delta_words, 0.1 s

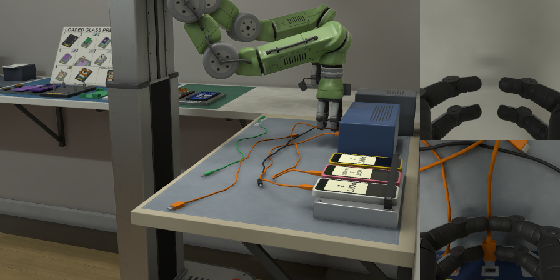R 324 368 1426, -2 100 -3, 37 3 93, 0, tips 19 -8 130, 18 6 131, -18 12 129, -18 -14 130. L 398 332 1914, 0 100 0, 37 0 93, 18, tips 18 16 130, 18 -17 130, -18 -17 130, -18 17 130. Base. Camera 1251, 0 26 96, 100 2 0

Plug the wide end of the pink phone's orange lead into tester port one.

R right 8 near 3 tipaway 0t500514489i500477482m500479486r500522486 L right 0 tipaway 0 close 1t500500500i500500500m500500500r500500500
